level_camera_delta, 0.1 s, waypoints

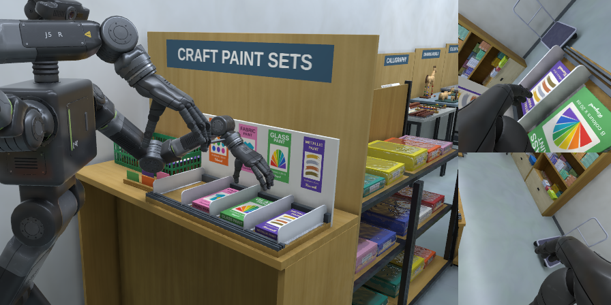R -103 209 836, 0 100 0, 100 0 -3, 96, tips 15 -12 123, 21 106 124, 4 106 125, -13 107 122, -28 104 102. L 81 484 1385, 18 98 6, -71 9 70, 96, tips 15 19 119, 21 -112 121, 4 -113 121, -12 -114 118, -29 -111 98. Base. Camera 613, 0 26 97, 100 -2 0

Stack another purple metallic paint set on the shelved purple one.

R500500500500500500500 L500500500t500500500i500500500m500500500r500500500l500499499 B500500500
